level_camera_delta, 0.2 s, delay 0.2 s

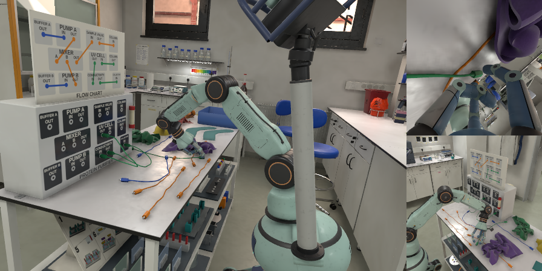R 12 440 1262, 66 73 17, 70 -68 19, 38, tips 0 28 101, 23 14 147, -23 13 147. Base. Camera 455, 2 25 97, 100 -8 0

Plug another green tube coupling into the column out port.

R500508500500500500501t500500501i500500500m500500500 B500500500
